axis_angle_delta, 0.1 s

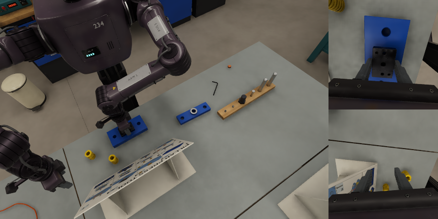R 479 -314 167, 0 0 -100, -95 -30 0, 52. L 314 -48 41, 0 0 -100, -100 -9 0, 50. Base. Camera 792 17 856, -51 16 -85, 42 90 -9

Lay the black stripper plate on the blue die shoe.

right position: 0.0 0.0 0.0; rotation: 0.83 -0.55 -0.10 0.1
left position: 0.0 -0.1 -0.1; rotation: -0.84 0.24 -0.48 0.2; gripper: 6.5
